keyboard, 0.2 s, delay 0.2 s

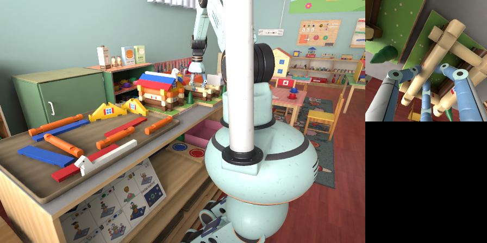R 81 295 1192, -1 100 0, 56 1 83, 29, tips 0 -19 148, 21 13 147, -21 13 146. Base. Camera 1197, 0 40 92, 100 -1 0

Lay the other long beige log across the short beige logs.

> z11 thumb 0 -8 0 index 6 3 0 middle -6 3 0
